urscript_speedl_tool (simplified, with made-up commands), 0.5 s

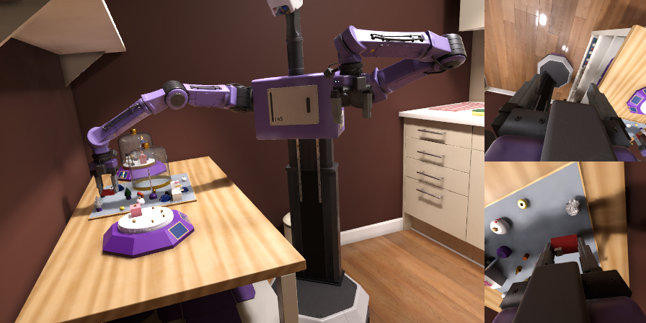R -572 391 1296, 0 100 0, -100 0 -6, 47. L 313 155 1026, 0 100 0, -94 0 -35, 94. Base. Camera 459, -3 24 97, 99 10 0

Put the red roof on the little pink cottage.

right: speedl(in_tool([0.172, -0.088, -0.069, 0.01, 0.01, -1.08]), a=5)
right: rq_move(154)
left: speedl(in_tool([0.000, 0.000, 0.000, 0.00, 0.00, 0.00]), a=5)
left: rq_move(0)
set_base([0.000, 0.000, 0.000])
